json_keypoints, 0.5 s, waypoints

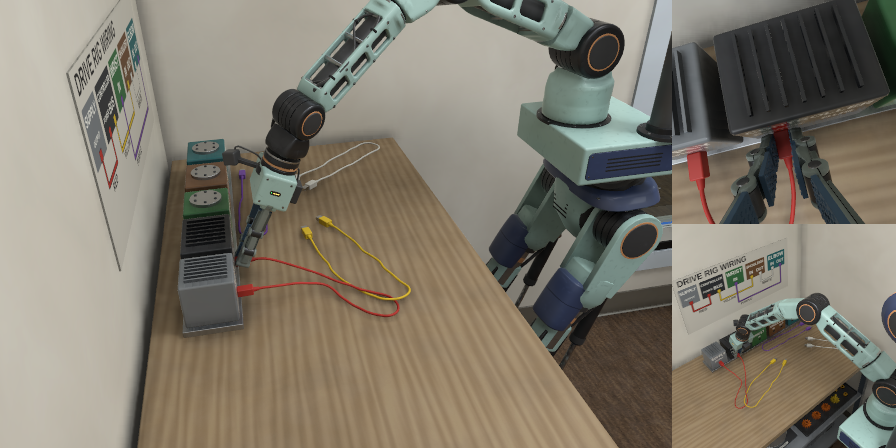R 752 161 57, 42 0 -91, 0 -100 0, 15. Base. Camera 735 1088 649, -14 -85 -51, -98 19 -3
{"arm": {"points": [701.8, 160.3, 166.2, 752.1, 178.2, 57.3, 752.2, 143.4, 57.2]}, "base": [0.0, 0.0, 0.000]}

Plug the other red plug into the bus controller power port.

{"arm": {"points": [697.8, 161.3, 169.0, 749.1, 185.3, 60.6, 749.0, 138.0, 60.4]}, "base": [-0.4, 0.2, 0.000]}
